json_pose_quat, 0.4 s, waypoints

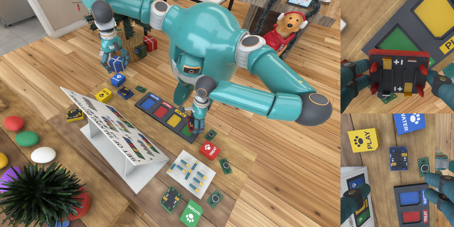R 379 -244 203, 0 0 -100, -100 7 0, 71, tips 0 -45 146, 12 44 147, -12 44 147. L 344 189 81, 0 0 -100, -73 -68 0, 71, tips 0 46 145, 12 -42 147, -12 -42 147. Base. Camera 741 319 711, -48 -32 -82, -60 80 4
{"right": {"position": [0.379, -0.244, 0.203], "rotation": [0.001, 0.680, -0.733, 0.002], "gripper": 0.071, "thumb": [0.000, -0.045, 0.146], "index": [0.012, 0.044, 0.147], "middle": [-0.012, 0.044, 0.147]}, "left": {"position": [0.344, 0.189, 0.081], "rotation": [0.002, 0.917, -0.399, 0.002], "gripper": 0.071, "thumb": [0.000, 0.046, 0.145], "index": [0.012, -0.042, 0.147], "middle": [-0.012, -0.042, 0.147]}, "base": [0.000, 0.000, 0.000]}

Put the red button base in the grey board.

{"right": {"rotation": [0.000, 0.680, -0.733, 0.001], "gripper": 0.072, "thumb": [0.000, -0.046, 0.146]}, "left": {"position": [0.352, 0.076, 0.081], "rotation": [0.007, 0.815, -0.580, 0.005], "gripper": 0.056, "thumb": [0.000, 0.031, 0.145], "index": [0.012, -0.031, 0.146], "middle": [-0.012, -0.031, 0.146]}}
